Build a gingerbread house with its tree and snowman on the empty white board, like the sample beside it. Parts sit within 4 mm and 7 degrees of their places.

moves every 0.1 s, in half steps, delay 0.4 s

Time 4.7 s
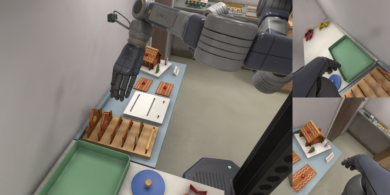C541 R560618470490599492509509599096t515488623i521606624m504606625r487607622l472604602e605591386 L485606387495599513538490592096t515512623i521394624m504394625r487393622l472396602e539543340

Rr503477455l504464454
Rl501492468
Rl500501486
Rt500501501i500497501m500498500r500500497
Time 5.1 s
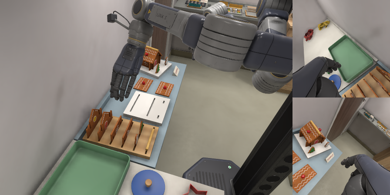C541 R559618470490599492509509599096t515488623i523605624m505606625r488551602l476559604e605591386 L485606387495599512538490592096t515512623i521394624m504394625r487393622l472396602e539543340

R503498500498498501500t500510501i500487501m500490500l501500497 L502498496502502499500
R502496499498494504500t500512501i500486501m500488500 L503496490504506499500
R496492491497488507500t500515501i501489500m500488500 L501496477510510497500
R489492481495480511500t500513500i501490500m500488500 L501498463517516496500
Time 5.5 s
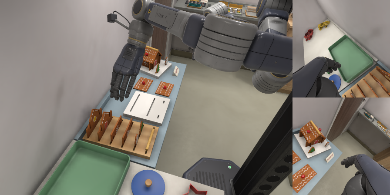C541 R559618470490599492509509599096t515488623i523605624m506606625r490540568l478539562e605591386 L485606387495599512538490592096t515512623i521394624m504394625r487393622l472396602e539543340

R479494471495474513500t500513500i500489500m500488500 L503500449520520493500
R471498459494472516500t500513500i500489500m500488500 L508502438524520493500e529506406
R465502451493472517500t500512500i500489500m500488500 L511506433529518492500e539512399
R462506446493470517500t500510500i500488500m500488500 L516508430530516494500e546526399
